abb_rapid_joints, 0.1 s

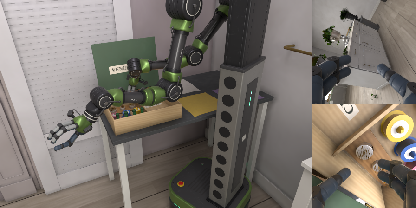R joints -61 33 61 -44 -100 -63, 456 251 96, 24 11 -97, -55 83 -4, 46, tips 0 -32 146, 12 31 146, -12 31 147. L joints 79 8 99 6 -67 20, 192 843 205, 3 98 -22, 30 -21 -93, 44, tips 0 31 146, 12 -30 147, -12 -30 146. Torso joints 682. Base. Camera -565 1084 715, 62 -63 -46, -73 -68 -4
T_ROB_R: MoveAbsJ [-60.7,32.7,60.5,-44.3,-99.8,-62.7], vmax, fine, tool0;
T_ROB_R: g_MoveTo 45.9;
T_ROB_R: Set_thumb [0.0,-32.0,145.6];
T_ROB_R: Set_index [11.5,31.5,146.5];
T_ROB_R: Set_middle [-11.5,30.6,146.7];
T_ROB_L: MoveAbsJ [78.6,7.6,99.3,5.7,-66.7,19.5], vmax, fine, tool0;
T_ROB_L: g_MoveTo 43.7;
T_ROB_L: Set_thumb [0.0,31.0,145.5];
T_ROB_L: Set_index [11.5,-29.8,146.5];
T_ROB_L: Set_middle [-11.5,-29.8,146.5];
Set_torso [681.6];
Set_base [0.0,0.0,0.0];

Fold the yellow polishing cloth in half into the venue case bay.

T_ROB_R: MoveAbsJ [-60.7,32.7,60.7,-44.3,-100.0,-62.8], vmax, fine, tool0;
T_ROB_R: g_MoveTo 46.4;
T_ROB_R: Set_thumb [0.0,-31.7,145.6];
T_ROB_R: Set_index [11.5,31.3,146.8];
T_ROB_R: Set_middle [-11.5,30.8,146.7];
T_ROB_L: MoveAbsJ [78.6,7.5,99.6,5.7,-67.0,19.6], vmax, fine, tool0;
T_ROB_L: g_MoveTo 44.3;
T_ROB_L: Set_thumb [0.0,30.9,145.5];
T_ROB_L: Set_index [11.5,-30.7,146.9];
T_ROB_L: Set_middle [-11.5,-30.7,146.9];
Set_torso [705.9];
